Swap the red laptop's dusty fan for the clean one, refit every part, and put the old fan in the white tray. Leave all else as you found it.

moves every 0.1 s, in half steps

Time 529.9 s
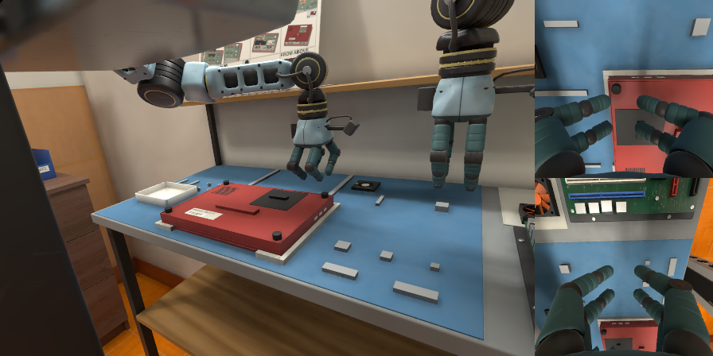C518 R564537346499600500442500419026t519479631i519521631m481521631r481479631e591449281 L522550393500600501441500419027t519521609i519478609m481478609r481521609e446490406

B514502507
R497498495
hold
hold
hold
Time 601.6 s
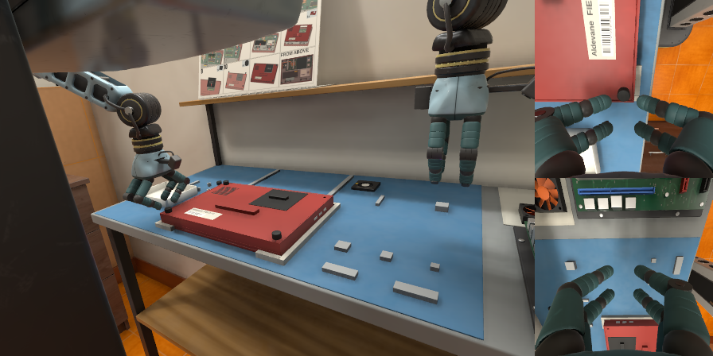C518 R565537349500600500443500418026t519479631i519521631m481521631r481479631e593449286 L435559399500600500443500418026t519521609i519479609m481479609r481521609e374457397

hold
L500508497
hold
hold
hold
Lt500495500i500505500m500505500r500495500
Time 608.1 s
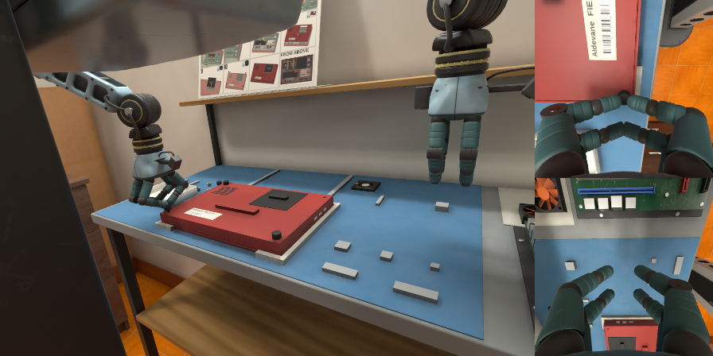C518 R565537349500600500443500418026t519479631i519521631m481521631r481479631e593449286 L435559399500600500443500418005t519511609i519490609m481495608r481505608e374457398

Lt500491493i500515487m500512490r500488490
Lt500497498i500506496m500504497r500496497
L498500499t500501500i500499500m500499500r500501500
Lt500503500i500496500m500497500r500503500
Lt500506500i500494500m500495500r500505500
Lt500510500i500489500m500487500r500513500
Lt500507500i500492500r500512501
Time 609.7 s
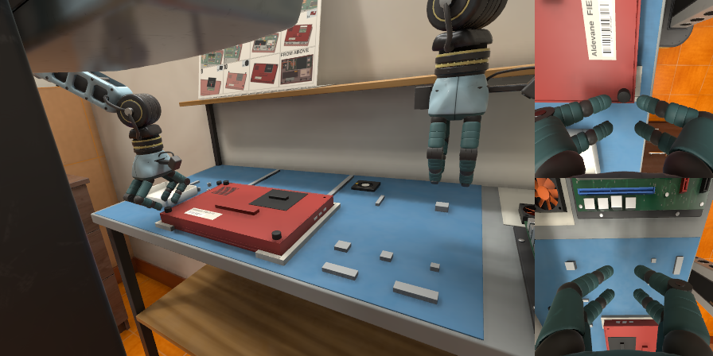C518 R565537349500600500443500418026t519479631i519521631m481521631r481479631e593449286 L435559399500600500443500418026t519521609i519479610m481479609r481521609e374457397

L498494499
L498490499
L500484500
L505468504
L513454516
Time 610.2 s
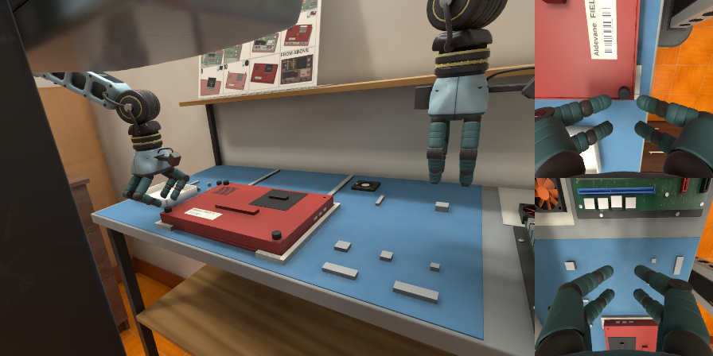C518 R565537349500600500443500418026t519479631i519521631m481521631r481479631e593449286 L435556399500600500443500418026t519521609i519479610m481479609r481521609e373456396

L533454545
L555464578
L572478605
L582488618
L586496622500500500500
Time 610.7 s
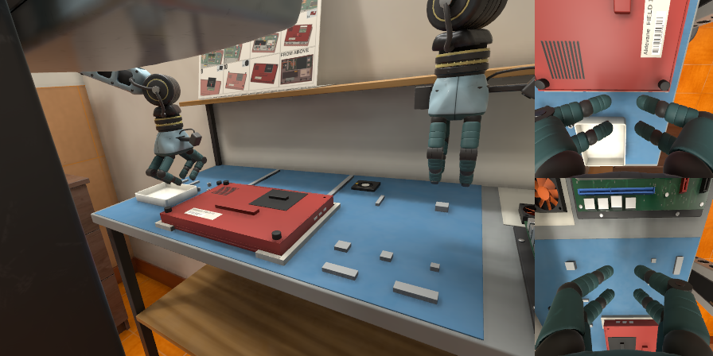C518 R565537350500600500443500418026t519479631i519521631m481521631r481479631e593449286 L446550415500600500443500418026t519521609i519479610m481479609r481521609e380457404

L586500619
L581504610
L571508597
L550520569
L528528538
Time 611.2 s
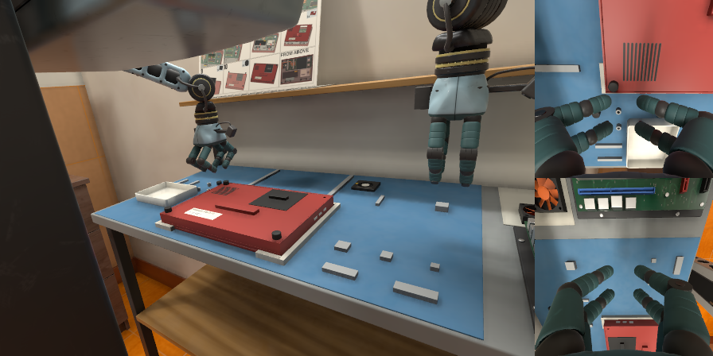C518 R565537349500600501443500418026t519479631i519521631m481521631r481479631e593449286 L460551435499600499443499418026t519521609i519479610m481479609r481521609e397459416

L509526515
L502514504
hold
hold
hold
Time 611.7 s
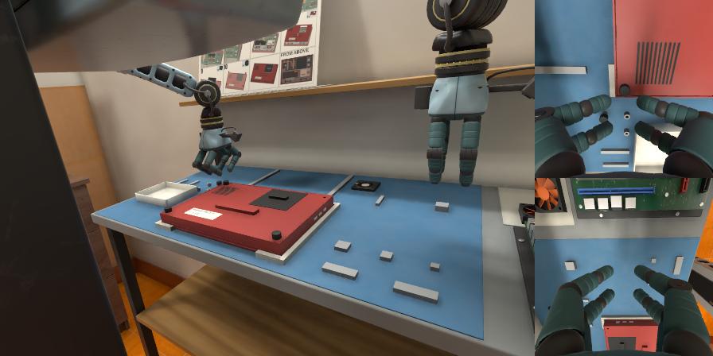C518 R565537349500600501443500418026t519479631i519521631m481521631r481479631e593449286 L463555439500600500443500418026t519521609i519479610m481479609r481521609e400461417

L497516497
L497532497
L497538497
L497532497
L498520499
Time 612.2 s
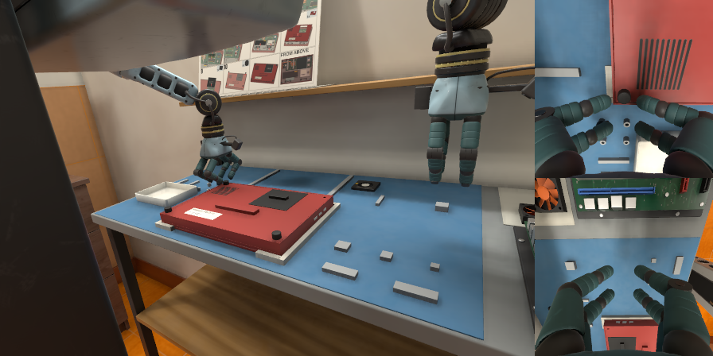C518 R565537349500600500443500418026t519479631i519521631m481521631r481479631e593449286 L462560438500600500443500418026t519521609i519479610m481479609r481521609e402463417

L498510499
hold
hold
hold
Lt500495500i500505500m500505500r500495500
hold
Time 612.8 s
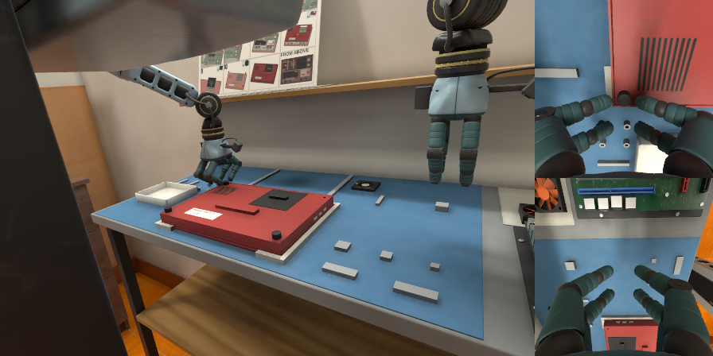C518 R565537349500600500443500418026t519479631i519521631m481521631r481479631e593449286 L462561439500600500443500418024t519520609i519480610m481480609r481520609e402463418

L500498497t500495500i500505500m500505500r500495500
Lt500495500i500505500m500505500r500495500
Lt500495500i500505500m500505500r500495500
Lt500495500i500505500m500505500r500495500
Lt500501500i500500499m500505500r500495500
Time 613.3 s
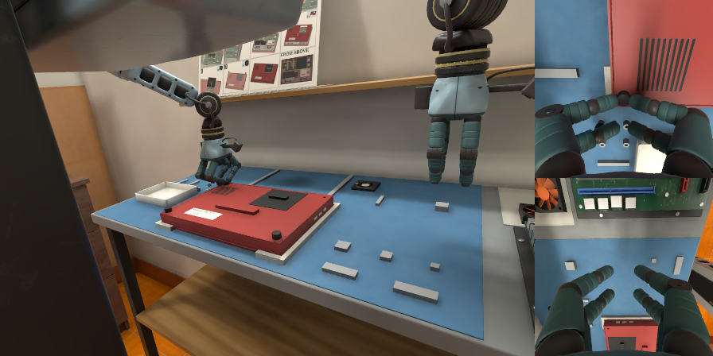C518 R565537349500600501443500418026t519479631i519521631m481521631r481479631e593449286 L462561438500600500443500418011t519513610i519486610m481488609r481512609e402463418

Lm500505500r500495500
Lt500501499m500505500r500495500
Lm500505500r500495500
Lt500496498i500506497m500504497r500496497
Lt500490493i500515489m500511489r500488489
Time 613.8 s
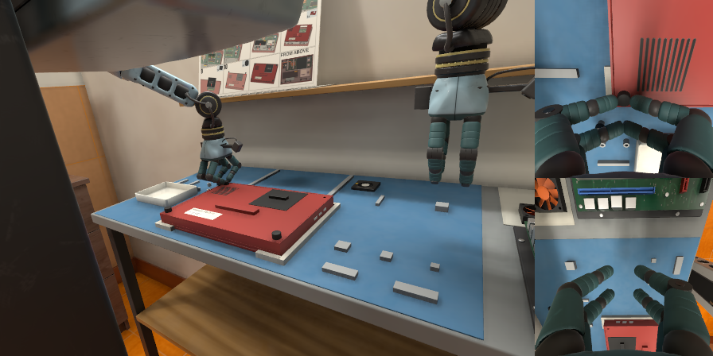C518 R565537349500600500443500418026t519479631i519521631m481521631r481479631e593449286 L462561438500600500443500418010t519513609i519487608m481494609r481506609e402463418

Lt500485487i500521481m500517480r500482480
Lt500489491i500517486m500515485r500485484
Lt500489492m500515487r500485486
Lm500515487r500485486
Lt500488491i500517486m500516486r500484485
Li500518485m500516485
hold
Lt500487490i500519484m500517484r500483484
Li500519483m500517483r500483483
L498500499
L498496499t500488490i500518484m500516485r500484484
L498494499t500488491i500517485m500515486r500484485
Li500517486m500515487r500485486
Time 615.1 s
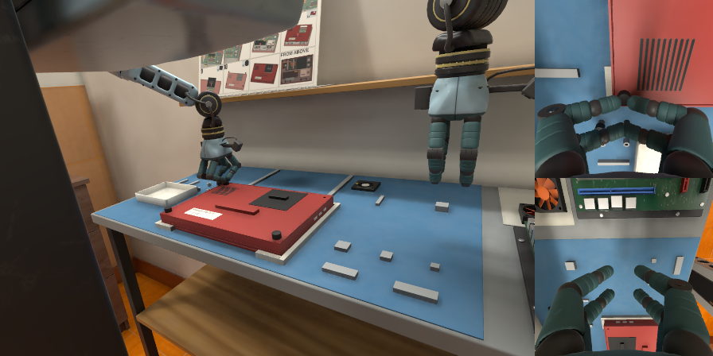C518 R565537350500600500443500418026t519479631i519521631m481521631r481479631e593449286 L462561438500600500443500418006t519511608i519489608m481495606r481505607e402463417

L498492499t500489491
L498490499t500489491r500485487
Lm500515487
L500490497
L500494497
hold
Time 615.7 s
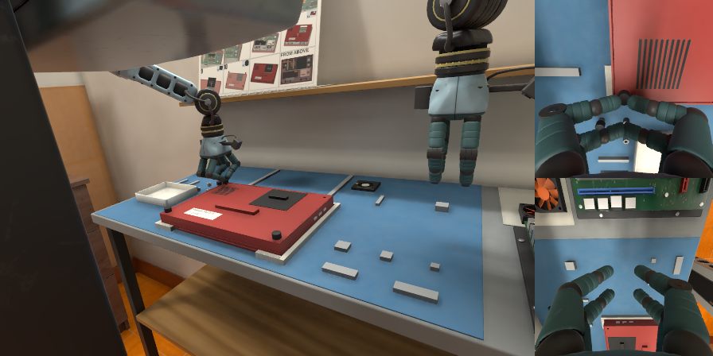C518 R565537349500600501443500418026t519479631i519521631m481521631r481479631e593449286 L462559438500600500443500418005t519511608i519489608m481495607r481505607e401463417

L500496500
hold
L498496499
L500496497
hold
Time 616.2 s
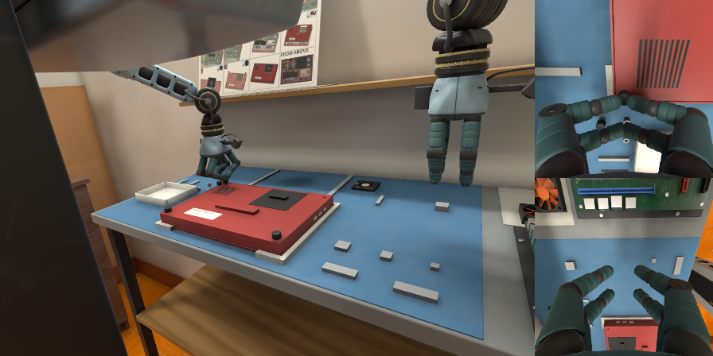C518 R565537349500600500443500418026t519479631i519521631m481521631r481479631e593449286 L462559438500600500443500418005t519511608i519489608m481495607r481505607e401462417

hold
hold
L498502499
L498504499
hold
hold
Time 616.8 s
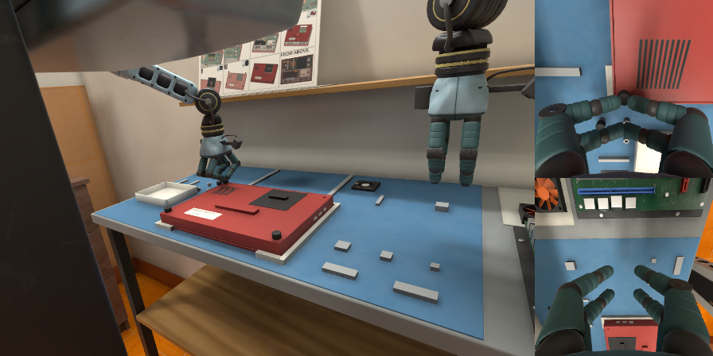C518 R565537349500600500443500418026t519479631i519521631m481521631r481479631e593449286 L462559438500600500443500418005t519511608i519489608m481495607r481505607e401463417

hold
hold
Lt500494496i500509493m500508494r500492494
Lt500500501i500500499m500501500r500500501
Lt500502500i500498500m500498500r500502500
Lt500505500i500495500m500496499r500504499
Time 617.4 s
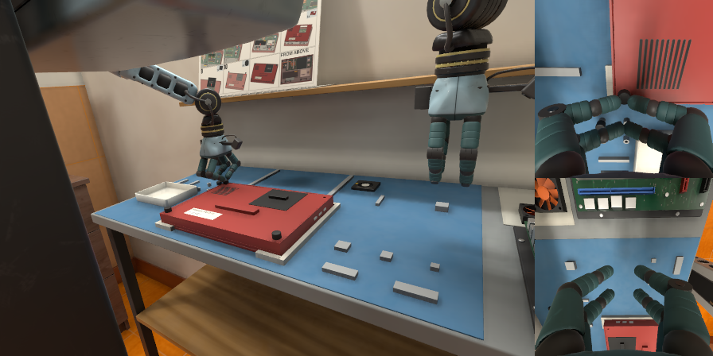C518 R565537349500600500443500418026t519479631i519521631m481521631r481479631e593449286 L462560438500600500443500418007t519512608i519489608m481493608r481507609e401463417

Lt500511500i500489501m500487500r500513499
Lt500508501i500491501m500487501
Lr500510501
Lt500501500m500494501
hold
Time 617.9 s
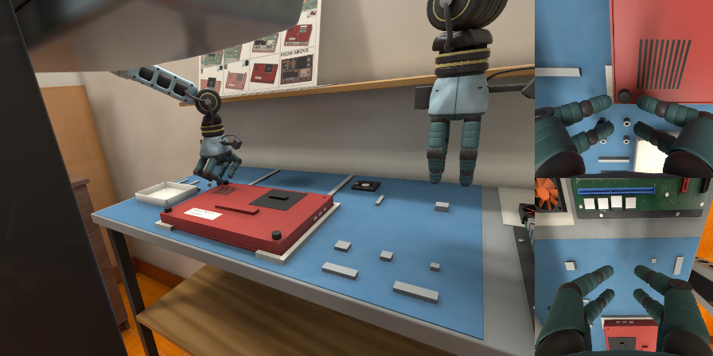C518 R565537349500600500443500418026t519479631i519521631m481521631r481479631e593449286 L462559438500600500443500418026t519521609i519479609m481480609r481520609e401463417

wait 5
L500496497
hold
L498492499
L498488499
L498476499
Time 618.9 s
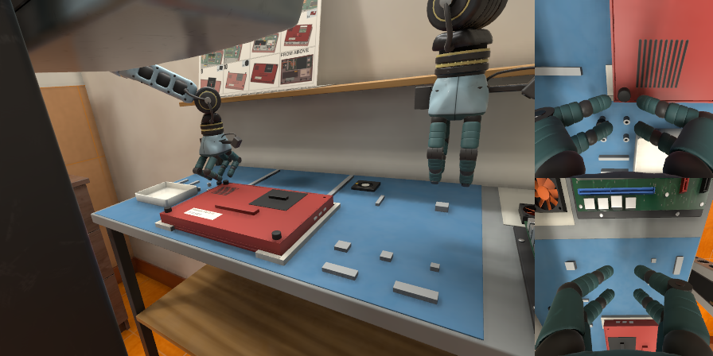C518 R565537349500600500443500418026t519479631i519521631m481521631r481479631e593449286 L462558438500600500443500418026t519521609i519479609m481479609r481520609e401462417

L500462497
L500460497
L500470497
hold
hold
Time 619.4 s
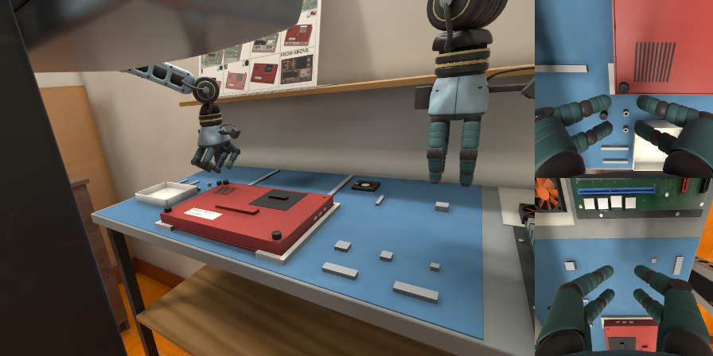C518 R565537349500600500443500418026t519479631i519521631m481521631r481479631e593449286 L462552438500600500443500418026t519521609i519479609m481479609r481520609e399460417

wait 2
Lt500502503i500498503m500498503r500502503
Lt500511513i500489513m500489513r500512513
Lt500525520i500473521m500473521r500528521
Lt500538518i500462519m500462519r500538519
Lt500532509i500467510m500467510r500533510
